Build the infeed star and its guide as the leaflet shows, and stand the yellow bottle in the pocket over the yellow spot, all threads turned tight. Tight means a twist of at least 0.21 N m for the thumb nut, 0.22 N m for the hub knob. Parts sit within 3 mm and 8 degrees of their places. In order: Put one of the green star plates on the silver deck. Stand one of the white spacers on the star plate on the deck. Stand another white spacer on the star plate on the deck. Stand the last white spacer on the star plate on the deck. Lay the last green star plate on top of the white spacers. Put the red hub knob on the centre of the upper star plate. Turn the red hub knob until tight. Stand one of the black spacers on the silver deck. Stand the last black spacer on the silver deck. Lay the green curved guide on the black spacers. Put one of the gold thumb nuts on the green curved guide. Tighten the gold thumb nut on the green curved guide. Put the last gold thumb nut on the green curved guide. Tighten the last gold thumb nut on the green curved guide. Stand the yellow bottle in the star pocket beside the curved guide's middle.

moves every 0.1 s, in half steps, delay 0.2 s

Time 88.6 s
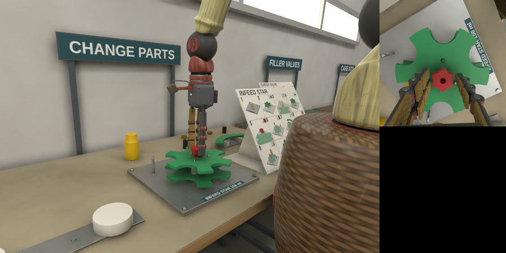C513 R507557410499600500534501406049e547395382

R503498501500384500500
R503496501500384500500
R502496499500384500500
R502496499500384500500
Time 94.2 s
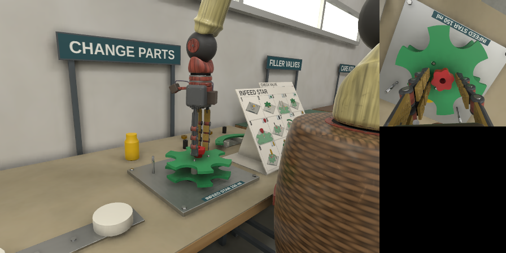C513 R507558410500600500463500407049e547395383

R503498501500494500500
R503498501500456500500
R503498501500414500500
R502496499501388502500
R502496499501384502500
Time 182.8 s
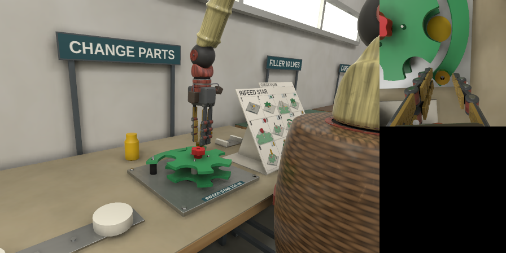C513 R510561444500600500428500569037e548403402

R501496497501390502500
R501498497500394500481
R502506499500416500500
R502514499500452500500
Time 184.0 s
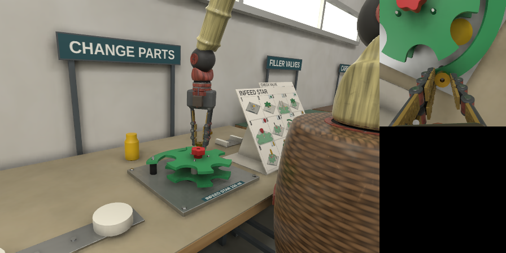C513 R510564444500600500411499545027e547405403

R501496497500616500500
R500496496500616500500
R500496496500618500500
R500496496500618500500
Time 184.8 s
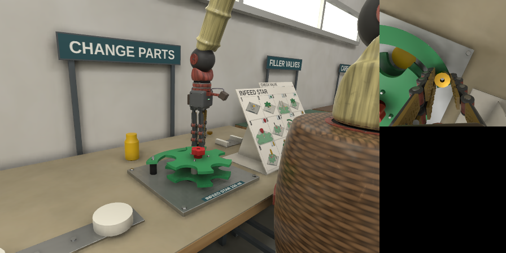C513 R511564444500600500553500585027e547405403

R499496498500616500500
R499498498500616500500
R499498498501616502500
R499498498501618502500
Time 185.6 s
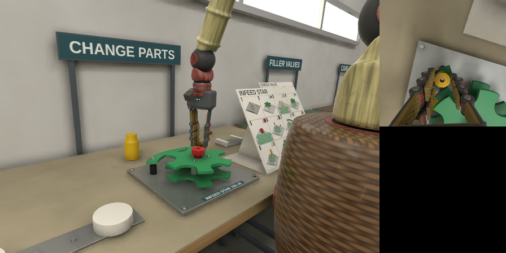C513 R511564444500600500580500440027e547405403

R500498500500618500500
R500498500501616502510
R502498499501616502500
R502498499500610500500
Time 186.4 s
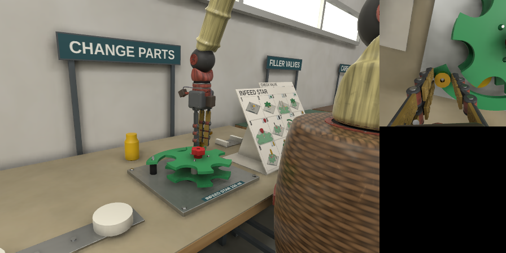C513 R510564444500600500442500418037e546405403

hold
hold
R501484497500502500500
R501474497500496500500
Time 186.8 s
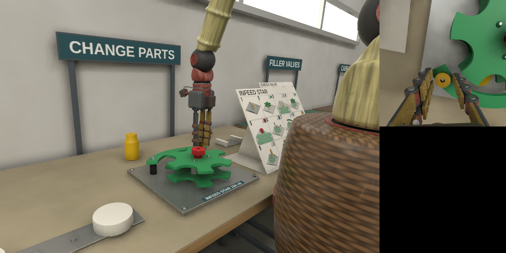C513 R510564444499600500441500419037e547405403

R502476499500456500500
R503490498500414500500
R502498499500392500500
R499498498500386500500
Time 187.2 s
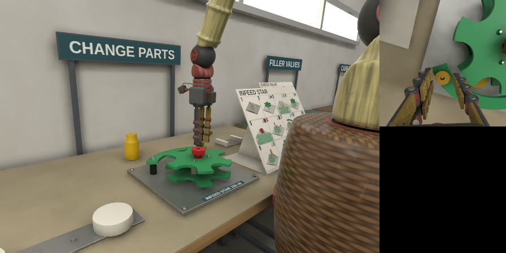C513 R511561444500600500458500409037e548403402

R501498497500386500500
R501496497501386502500
R502496499501386502500
R502496499500386500500
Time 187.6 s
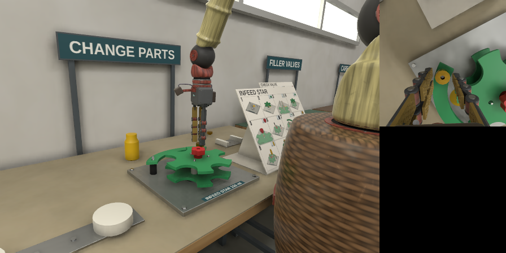C513 R510561444500600500535500406037e548403402

R502496499500386500500
R501498497500386500500
R502496499500386500500
R502496499500386500500
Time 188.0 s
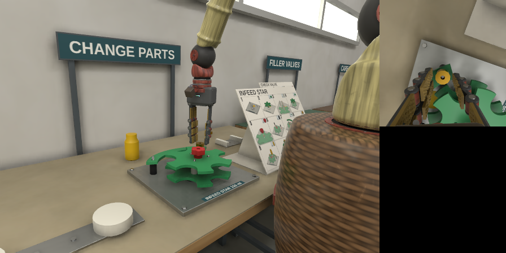C513 R510561444499600500592501461037e548403401

R502496499500386500500
R501498497500386500500
R501498497500386500500
R501498497500386500500
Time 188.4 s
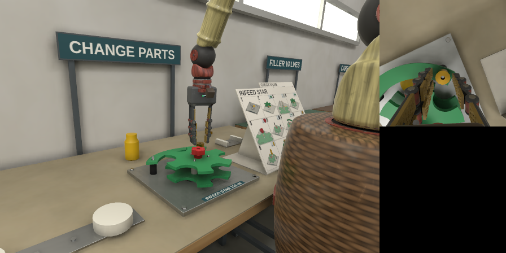C513 R510561444500600500592500540037e548403401

R502496499500386500500
R502496499500386500500
R502496499501386502500
R501498497501386502500
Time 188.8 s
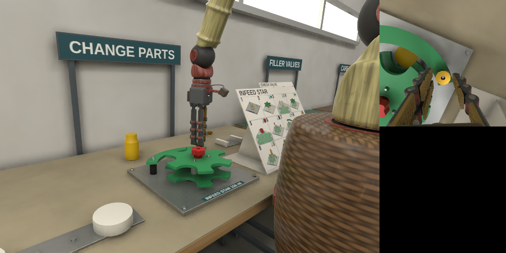C513 R510561444500600500534500594037e548403402

R502498496500386500500
R501496497500384500500
R502496499500386500500
R502496499500386500500
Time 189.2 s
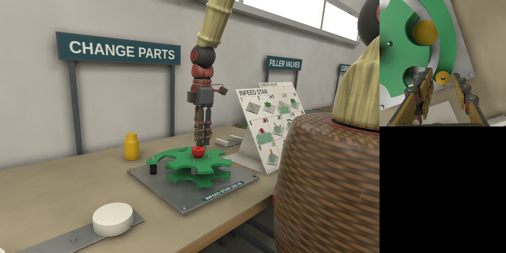C513 R511561444500600500455500589037e548403401

R502498499500386500500
R501496497501386502500
R501496497501386502500
R501498497500390500482
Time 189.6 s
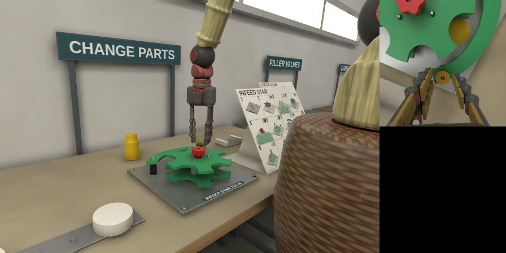C513 R510561444500600500404500529037e548403402

R502508499500416500500
R502518499500452500500
R503514498500518500500
R501504497500578500500
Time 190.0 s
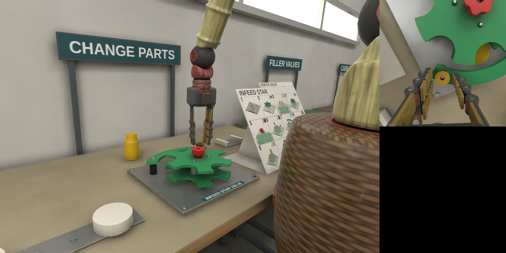C513 R510562444500600500407500463037e547404402

R501496497501612502500
R502496496500618500500
R502496496500618500500
R500496496500616500500
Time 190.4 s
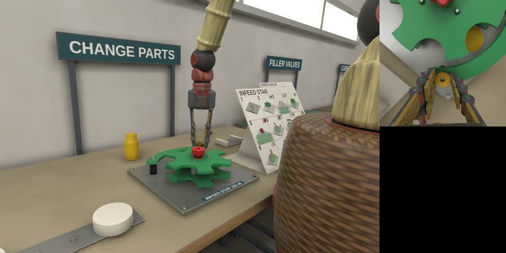C513 R510564444499600500401499516028e547405403

R500496496500616500490
R500496496500618500500
R500496496500618500500
R500496496500618500500
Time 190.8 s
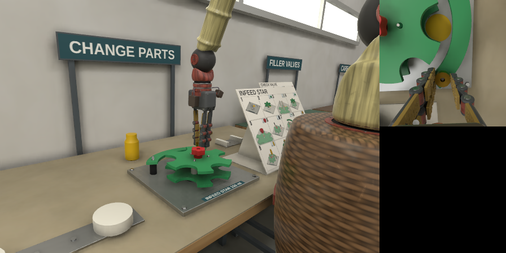C513 R511564444499600501445499583027e547405403

R498496497500616500500
R499496498498616501500
R499496498498616501500
R499496498501618502500
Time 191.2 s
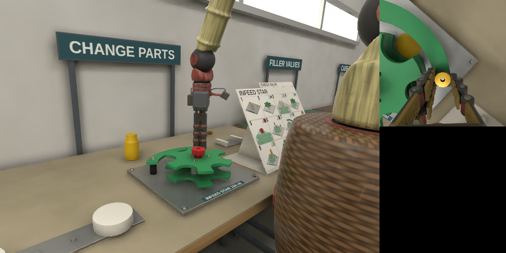C513 R511564444500600501524499597027e547405403

R499496498501618502500
R499496498500618500500
R499496498500616500500
R500496500501616502500
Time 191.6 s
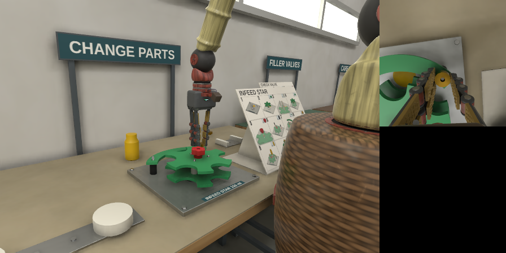C513 R511564444500600500588500548027e547405403

R500496500501616502500
R500496500500618500500
R502496499500618500500
R502496499502616499500
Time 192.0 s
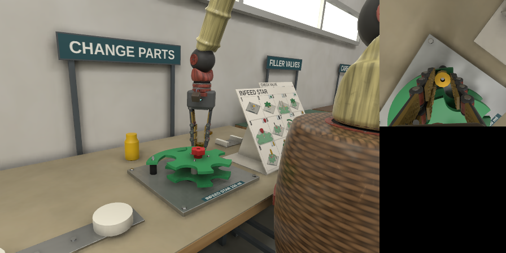C513 R510564444500600500595500468027e547405403

R502494499502616499500
R502494499500618500500
R502494499500618500500
R503494498500616500510
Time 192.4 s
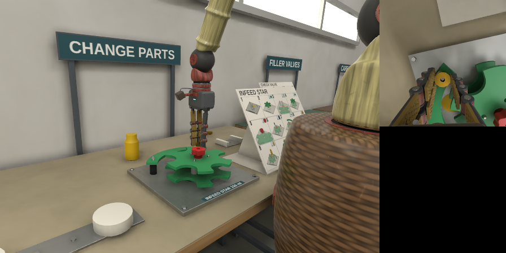C513 R510564444500600500540500408027e546405403

R503494498500616500500
R503494498502610499500
R502494496502572499500
hold
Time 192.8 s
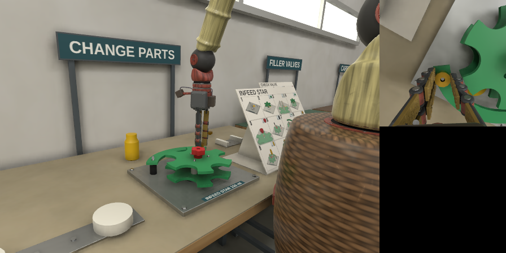C513 R510564444499600500460500408027e547405403

R502496496500504500500
hold
hold
hold
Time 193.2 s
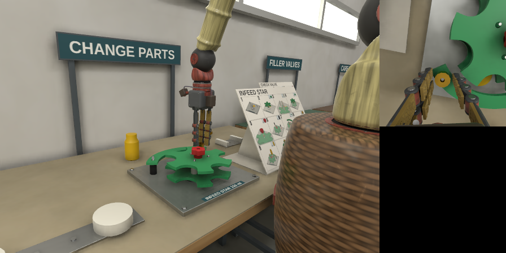C513 R511564444499600501441500419037e547405403

hold
hold
R503484498500502500500
R503474498500496500500
R502478499500458500500
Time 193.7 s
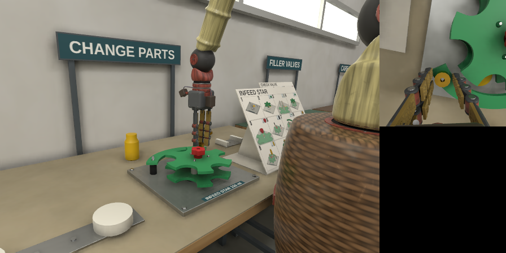C513 R510564444500600501441500419037e547405403

R501490497500418500500
R499498498500396500500
R499498498500392500500
R502498499500392500500
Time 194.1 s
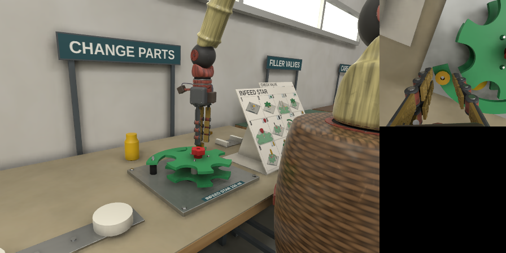C513 R511561444500600500465500406037e548403401

R502496499500392500500
R503496498500392500500
R501496497500392500500
R501496497500392500500
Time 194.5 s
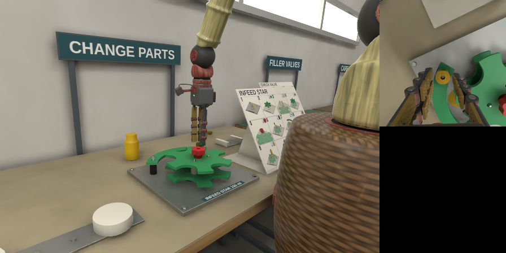C513 R510561444500600500540500408037e548403401

R501496497500392500500
R502496499500392500500
R502496499500392500500
R502498499500392500500
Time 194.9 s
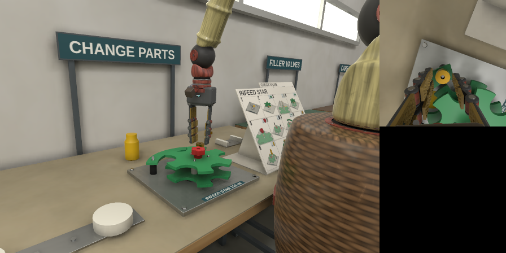C513 R510561444500600500592500462037e548403401

R502498499500392500500
R502498499500392500500
R501496497500392500500
R501496497500392500500
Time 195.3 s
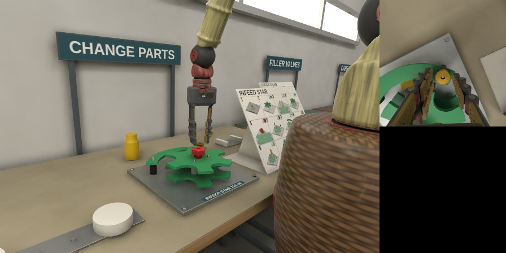C513 R510561444500600500593500537037e548403401

R501496497500390500500
R502496499500390500500
R502498499500392500500
R502498499500392500500
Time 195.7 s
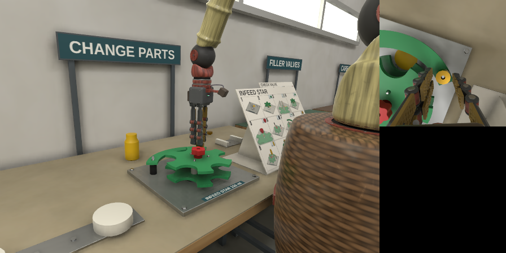C513 R510561444500600500541500591037e548403401

R501496497500392500500
R501496497500392500500
R501496497500392500500
R502498499501392502500
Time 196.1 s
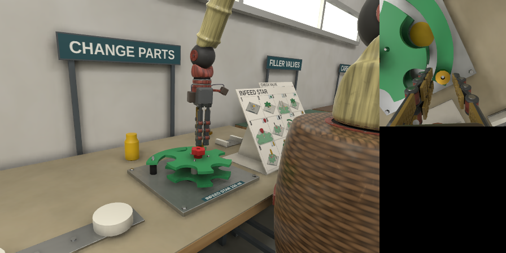C513 R510561444500600500466500594037e548403402

R502498499501396502482
R502508499500418500500
R501516497500454500500
R501516497500518500500
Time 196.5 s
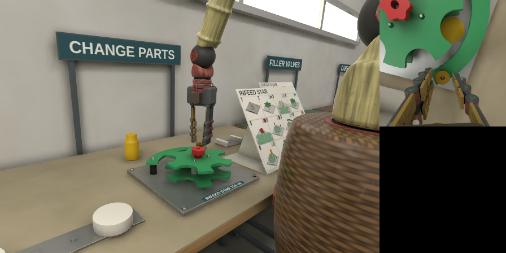C513 R510561444499600500411499545037e548403402

R502504496500574500500
R503496498500604500500
R502496496500612500500
R502496496500612500500
